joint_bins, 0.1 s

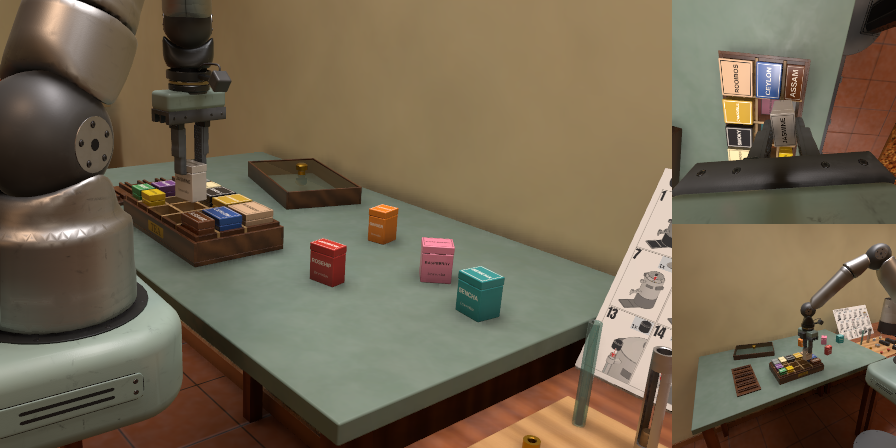R joints -34 31 22 105 -15 46 141, 353 391 142, 0 0 -100, -98 -22 0, 29. Torso joints 531. Base. Camera -112 -650 411, 56 77 -31, 81 -58 4

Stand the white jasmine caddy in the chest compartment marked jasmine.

125 129 127 129 127 126 139 44 128 128 128 128
